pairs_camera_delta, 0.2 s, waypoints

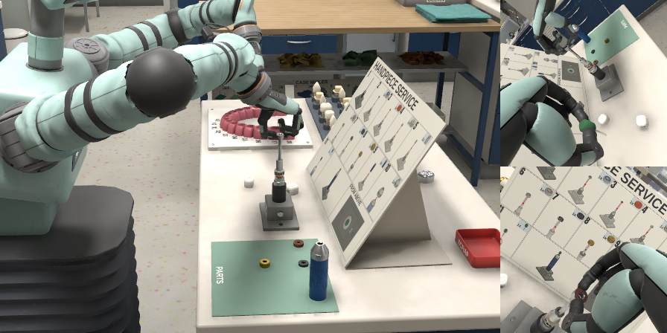R 61 -52 1295, 1 81 59, 100 -4 5, 7, tips 14 23 90, 16 47 92, 6 36 57. L 3 -152 1476, 1 92 40, -40 -37 84, 4, tips 15 -27 90, 16 -48 92, 5 -38 54. Base. Camera 642, 0 -91 -40

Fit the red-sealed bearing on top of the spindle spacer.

R: position x=+0 y=+8 z=+3 grip=-2 thumb thumb_x=+0 thumb_y=+1 thumb_z=-1 index index_x=+0 index_y=-3 index_z=-2 middle middle_x=+0 middle_y=+0 middle_z=+0 | L: position x=+0 y=+0 z=+0 grip=-4 thumb thumb_x=+0 thumb_y=-3 thumb_z=-1 index index_x=+0 index_y=+4 index_z=-2 middle middle_x=+0 middle_y=+0 middle_z=+0 | base forward=+0 left=+0 turn_left=+0.0
